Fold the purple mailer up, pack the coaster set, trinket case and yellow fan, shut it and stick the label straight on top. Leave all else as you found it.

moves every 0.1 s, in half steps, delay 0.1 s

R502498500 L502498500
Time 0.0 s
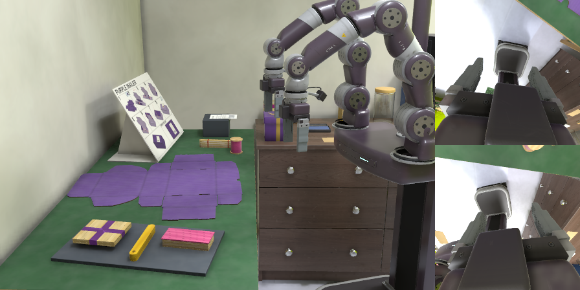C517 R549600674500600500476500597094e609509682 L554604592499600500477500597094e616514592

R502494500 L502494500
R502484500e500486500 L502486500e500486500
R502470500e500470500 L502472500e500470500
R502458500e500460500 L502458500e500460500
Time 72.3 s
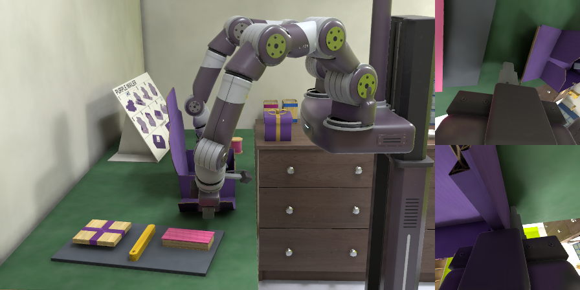C517 R504635635539592499502500600014e518524642 L491633539493586551504449586000e527524527

L503458554521496505527
L504462560515498504500
L505466564511500502540
L505474562506500499533
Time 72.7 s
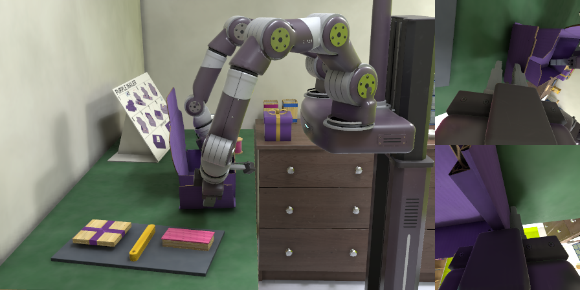C517 R504635635539592500501500600014e518524642 L491624551487577563503437577044e529519531

L504482558502500500534
L505490564
L506492572498502500500
L508494570491504495500
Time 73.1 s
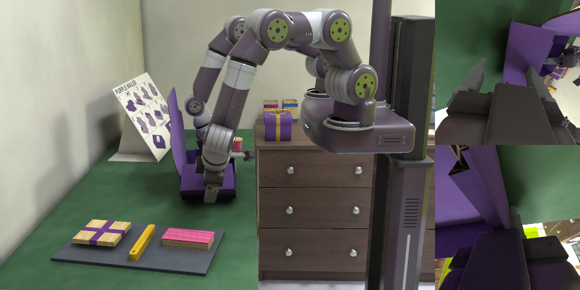C517 R504635635539592500501500600014e518523642 L492621562487576564503436577081e529516537

L511496563484506491486
L515496554473512484500
L518494548464516478481
L521496539459516473500
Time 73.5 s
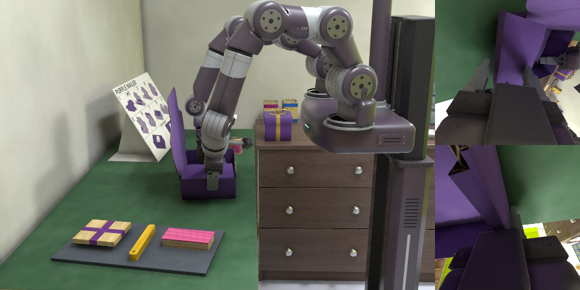C517 R504635635539592500501500600014e518524642 L494620577498585552503448585058e528509553

L526502532458516469496
L530508519458512469500
L530512507458510471500
L529518501454506471500
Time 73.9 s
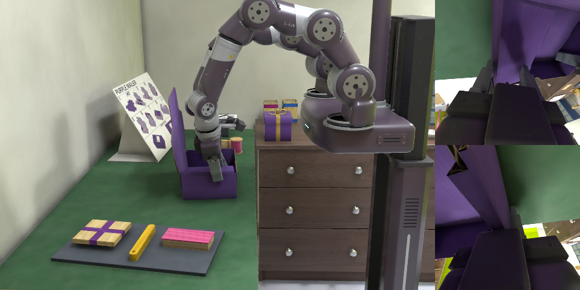C517 R504635635539592500501500600014e518523642 L498620582518595527504472596054e526507564

L524524498455504473496
L517530493470502481500
L512536490488502488491
L507536485498500490500
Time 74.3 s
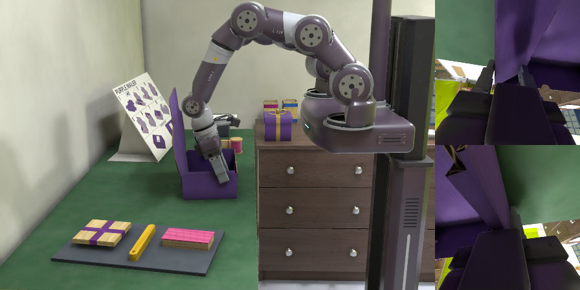C517 R504635635538592500500500600014e518523642 L503626582535593499504500600043e520515574

L503532481500500490488
L503524479500500490500
L503516479501500492480
L504510485499500494500
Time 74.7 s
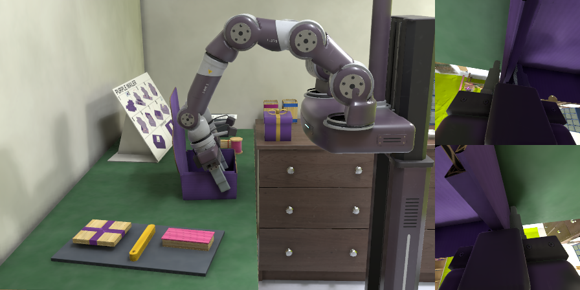C517 R504635635539592499501500600014e518523642 L503631579542591499504500600020e516521572

L503506493
L503508495
L503510495498502498495
L503514495
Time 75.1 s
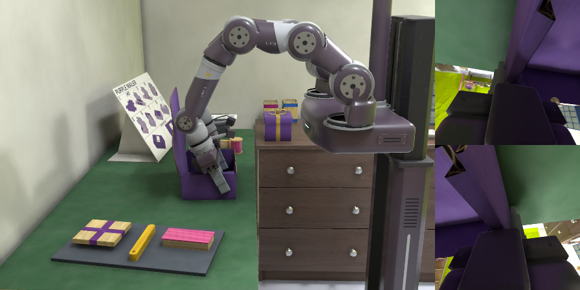C517 R504635635538592499501500600014e518524642 L503632578543590499504499600014e516522572

L504518497
L504524497
L504528497
L504530499
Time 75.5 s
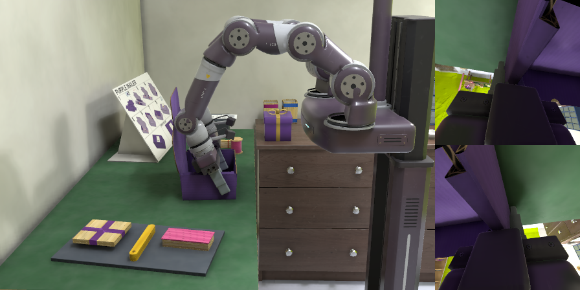C517 R504635635538592499502500600014e518524642 L503633578543590499503500600014e515524572

L506530499
L508528501
L511526502
L511522502500500490500
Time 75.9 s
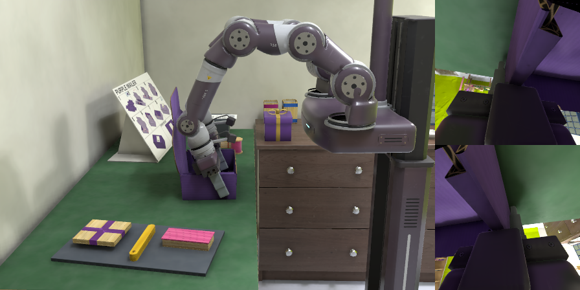C517 R504635635538592499502500600014e518524642 L502635578539592498504500600014e515524572

hold
hold
R502498502499500496516 L511520502500500488516
hold
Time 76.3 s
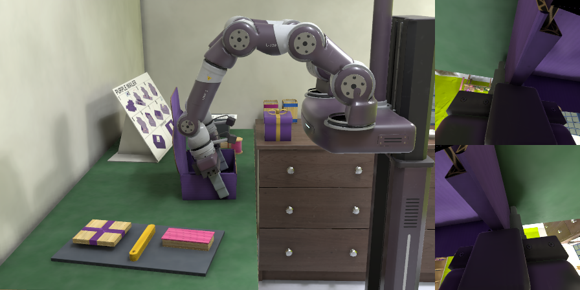C517 R504635635539592499502500600014e518524642 L502635578539592499504500600014e515524572

hold
hold
R498488502501500508504 L510510500499502492500
R498466502500500526500 L508496499498502500500
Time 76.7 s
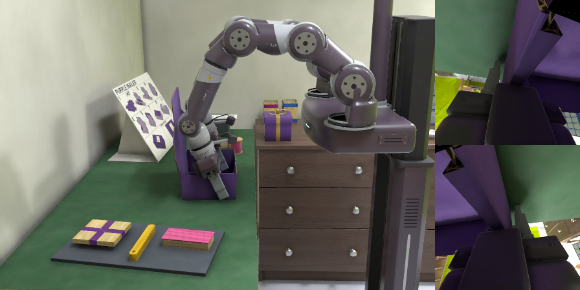C517 R505635635539592499502500600030e518524642 L502636578538593499504499600030e516524572

R498438500501500538504 L506472499498502513504
R504416501501500542500 L504446499501500528500
R508414501500494536500 L502424498502500536505
R512430498498484527500 L504412497501500538500
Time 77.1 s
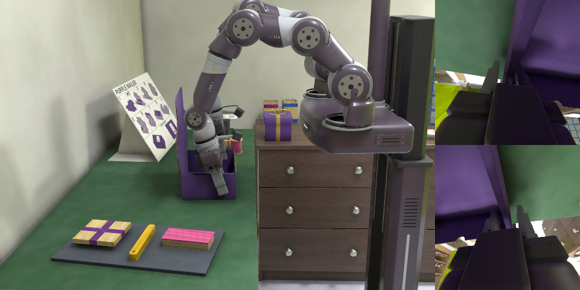C517 R504621635512599500501500600038e533502643 L502628578522598499504500600039e525509571

R514452498498468514500 L504418499501508532500
R517468495499450506500 L509436505501524520500
R521482494500440502503 L515460507502540510500
R523488494500436502500 L520474513501554504500
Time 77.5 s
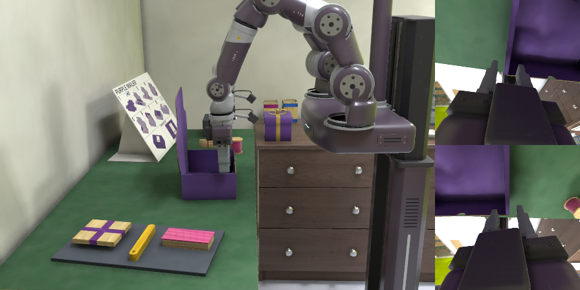C517 R508612635502600500473500596040e541494643 L503613578501600500516500599039e538495570

R525490494500434500500 L525484516500560502500
R525492492500434500500 L527488516500564500500
R523492492500434500500 L527492516500566500500
R523492494500434500500 L525492516502564500500
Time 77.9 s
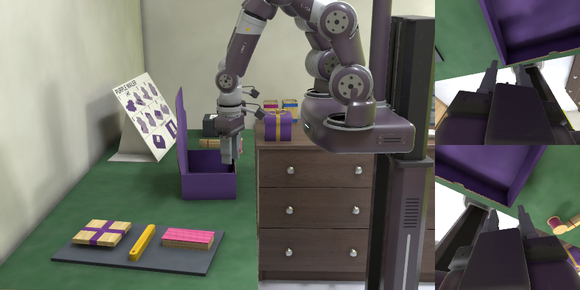C517 R512610633501600501436500577041e544492642 L507610581499600500552500585039e542493571

R525492494500434498500 L525492518502564498500
R525492492500434498500 L525492518500564498500
R523492492500434500500 L525492516500564500500
R525492492500434500500 L525492516502564500500
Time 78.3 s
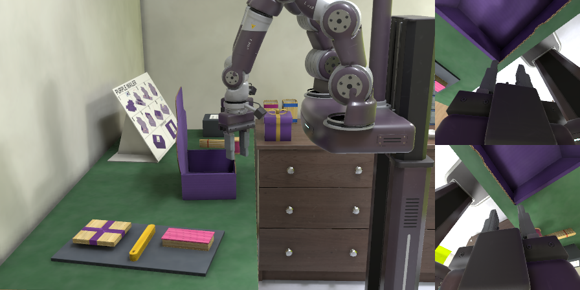C517 R516609632501600501407500538041e548490641 L512608584500600500585500552039e546491573

R519494495500450500500 L527492516502564500500
R510496498500476500500 L527494516500564500500
L518494513500550500500
L509496507500524500500
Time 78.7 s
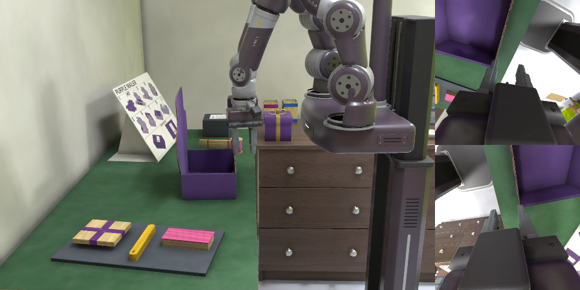C517 R520607631500600501400500503041e550489641 L518607588500600500600500507039e549489574

R502500500 L504498501
hold
hold
hold
hold
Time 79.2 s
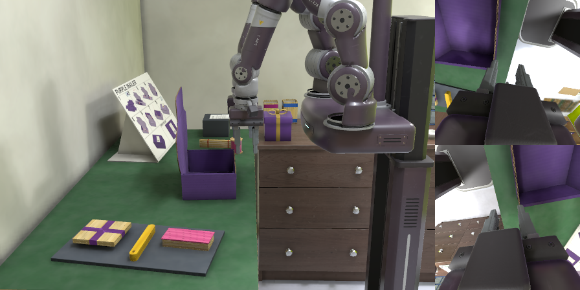C517 R520607631500600501400500504041e550489640 L519607589500600500600500496039e550489575

R504498501
R506496501
hold
hold
hold
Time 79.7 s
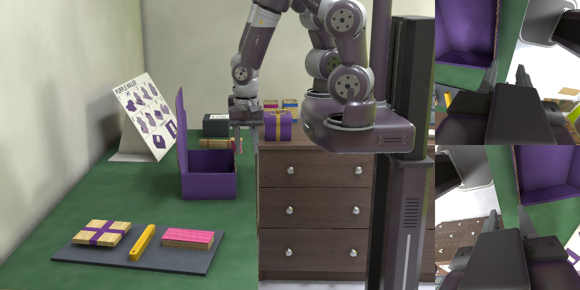C517 R520607631500600501400500504041e551488641 L519607589500600500600500497039e550489575

R502498500
R502488500e498490498 L502488500e496488501
R502472500e498472498 L502472500e496472501
R502456500e496458499 L502456502e496458501
R504450499e500452500 L502450502e500452500
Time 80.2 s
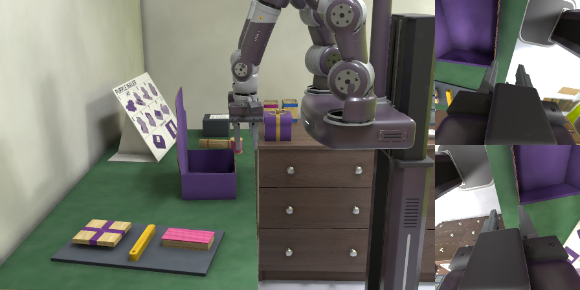C517 R520603631500600501400500504041e551485641 L519603589500600500600500497039e550486575

R504450499e500452500 L502450500e500452500
R502458500e498458498 L502458500e498458500
R500474500e496474499 L502474500e496474501
hold
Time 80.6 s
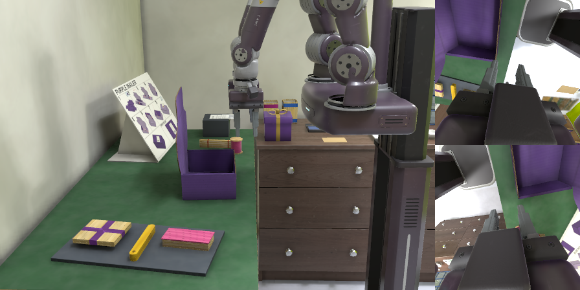C517 R521594631500600501400500504041e550474640 L519593589500600500600500497039e550475575

hold
hold
hold
hold
B501502500
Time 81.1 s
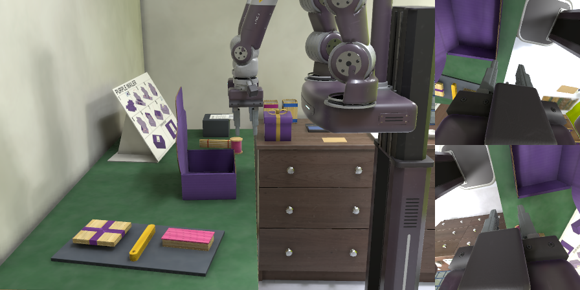C517 R520593631500600501400500504041e550474640 L519593589500600500600500497039e550475575

B503509499
R502498500 B507519499
B512529498
B516539498
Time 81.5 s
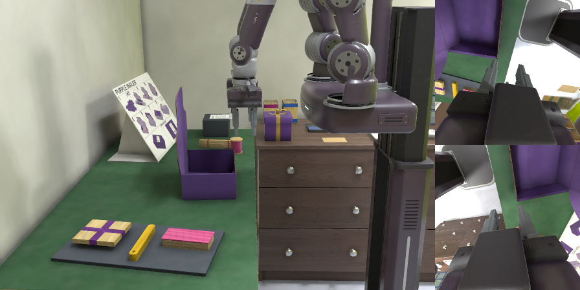C517 R518593625500600501400500504041e548474634 L516593583500600500600500496039e547475568

B519548497
B522554496
B524558496
B525562496
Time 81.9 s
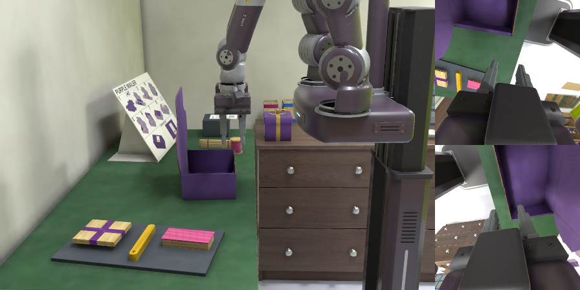C517 R508593603500600501400500505041e538474613 L505593561500600500600500495039e536475547

B525563496
B526563496
B524560496
B523556496
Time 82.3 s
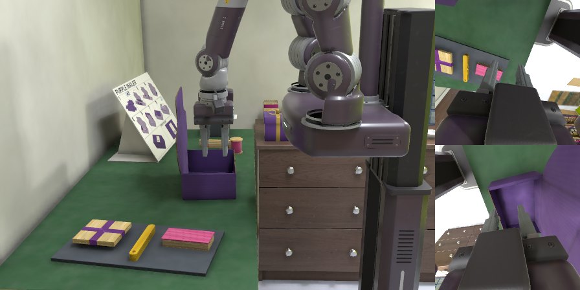C517 R496593578500600502400500506041e526474588 L493593536500600500600500494039e524475522

B520549497
B517542498
B513533498
B509522498
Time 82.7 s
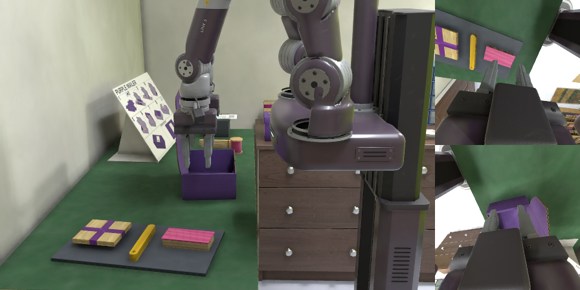C517 R488593562500600502400500507041e520474573 L485593520500600501600500493039e517475508

B505512499
hold
hold
hold
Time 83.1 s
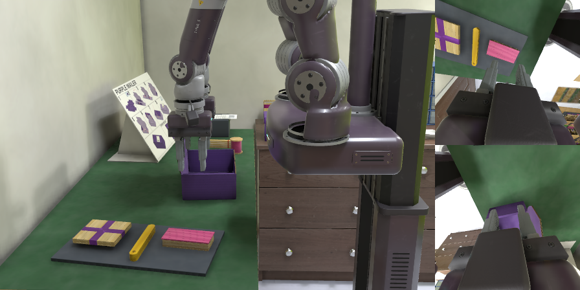C517 R487593559500600501400500507041e517474568 L483593517500600500600500493039e514475502

hold
hold
R491498455 L491500457
R479500417500500500506 L480500422500500500506
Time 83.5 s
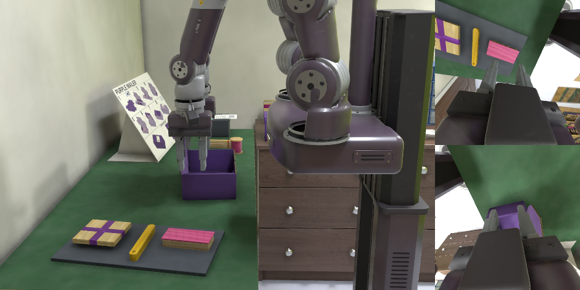C517 R486593558500600501400500507041e517474567 L483593516500600500600500493039e514475502

R454510414500504500500 L459506419500502500500
R428522437500506500509 L436516438500506500507
R409530464498508500500 L415524465498506500500
R398534482498510500508 L405526483498508500507
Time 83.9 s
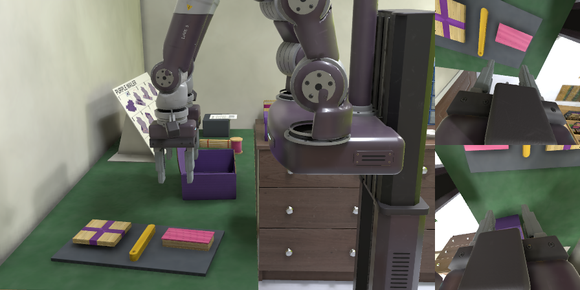C517 R474596542500600502400500510055e511480559 L472595501500600501600500491052e508477494

R396534489498510502500 L402528492498508502500
R398534489498510502508 L402528492498508502507
R401534488498510502500 L404526491498508502500
R401536488500510502510 L404526489500508502507
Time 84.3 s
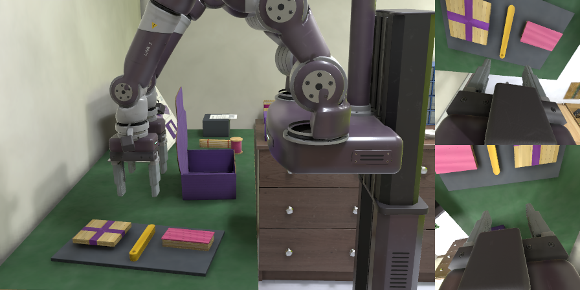C517 R450605539501600502402501518071e494497556 L449602499501600500599499484066e491490493

R404540489500508502500 L404528491501508504500
R412550490499508504513 L402530492501508504509
R439574492499506504500 L407536493498508502500
R469588496 L417548495498508502512
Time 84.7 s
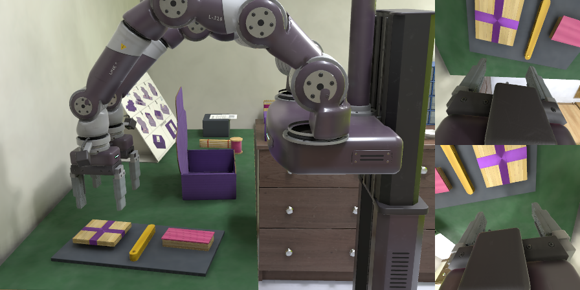C517 R433614537501600502403501523094e486512555 L431608497501600501598499480082e482500492

R490562500 L447568499
L476580501
L494556501
hold
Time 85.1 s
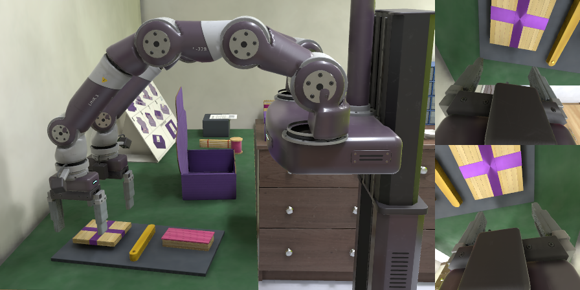C517 R430624536500600502403500523094e482524554 L421623497501600500597499477094e473520492

L500500502
hold
hold
hold
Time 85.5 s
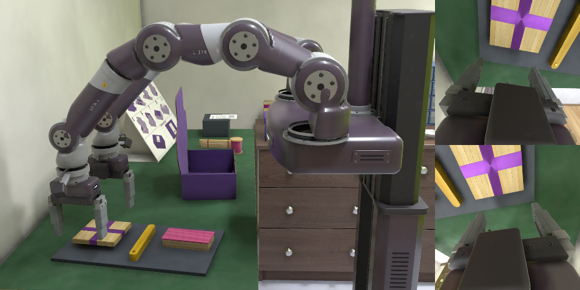C517 R430624536500600502403500523094e482524554 L420623497500600500597500477094e473520492

R505518497500500500467 L508518500500500500467
R511538494500498500460 L514536499500498500460
R511548492500498500460 L516546501500498500460
R506542491500498500482 L513542503500498500486
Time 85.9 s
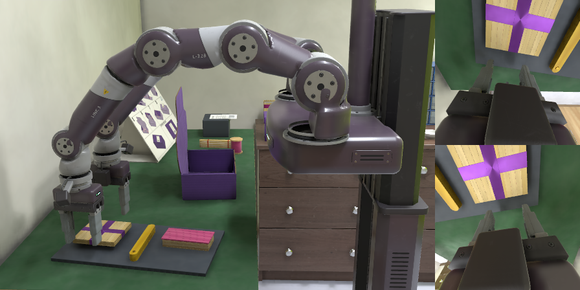C517 R431629535500600502403500522049e482527553 L422629496500600500597500477043e473523492

R503532487 L510532510
R501520484 L508520517
R498508482498500502500 L506508519
R499500484 L506498519
